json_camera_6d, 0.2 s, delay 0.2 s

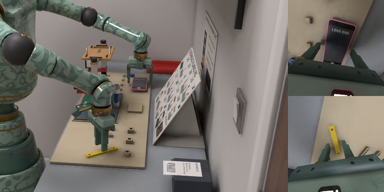R -147 167 1369, -4 92 39, -53 -35 77, 38. L -22 -73 1967, -4 92 40, 100 6 -2, 96. Base. Camera 741, 4 -92 -39
{"right": {"position": [-0.147, 0.167, 1.369], "rotation": [-0.847, 0.175, -0.502, -0.530, -0.354, 0.771], "gripper": 0.038}, "left": {"position": [-0.022, -0.073, 1.967], "rotation": [0.045, -0.393, 0.918, 0.998, 0.057, -0.024], "gripper": 0.096}, "base": [0.000, 0.000, 0.000]}

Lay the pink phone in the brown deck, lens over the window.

{"right": {"position": [-0.147, 0.167, 1.369], "rotation": [-0.848, 0.175, -0.500, -0.528, -0.356, 0.771], "gripper": 0.038}, "left": {"position": [-0.022, -0.070, 1.968], "rotation": [0.045, -0.394, 0.918, 0.998, 0.056, -0.025], "gripper": 0.096}, "base": [0.000, 0.000, 0.000]}
